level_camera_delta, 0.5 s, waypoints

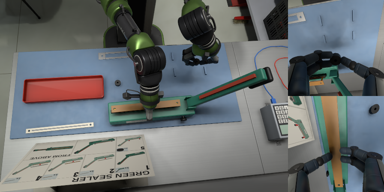R 60 789 227, 0 100 0, -11 0 99, 16, tips 0 -16 129, 12 16 131, -12 16 131. L 249 748 388, 0 100 0, 99 0 -14, 16, tips 0 18 129, 12 -16 129, -12 -15 130. Base. Camera 1756, 6 95 32, 100 -6 0

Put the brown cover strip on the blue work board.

R486471582500500500485t500510494i500491496m500491496 L500500500500500500485t500493497i500507497m500506497 B500500500
